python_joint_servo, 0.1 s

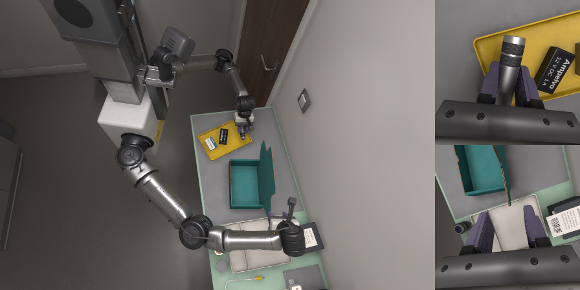R joints 86 42 -58 53 -78 108 -79, 636 -369 280, -6 52 -86, 99 13 1, 45. L joints 66 40 -72 111 -102 78 -10, 487 101 84, 7 -35 -93, -98 -21 1, 26. Torso joints 482. Base. Camera 370 -533 1220, 0 42 -91, 99 13 6
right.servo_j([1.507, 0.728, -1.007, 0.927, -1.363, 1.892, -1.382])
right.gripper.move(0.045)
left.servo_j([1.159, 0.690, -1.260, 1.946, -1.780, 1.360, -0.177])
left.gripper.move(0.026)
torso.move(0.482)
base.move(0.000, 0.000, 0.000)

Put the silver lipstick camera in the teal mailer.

right.servo_j([1.509, 0.727, -1.008, 0.924, -1.364, 1.892, -1.384])
left.servo_j([1.165, 0.671, -1.260, 1.942, -1.790, 1.365, -0.144])
left.gripper.move(0.020)
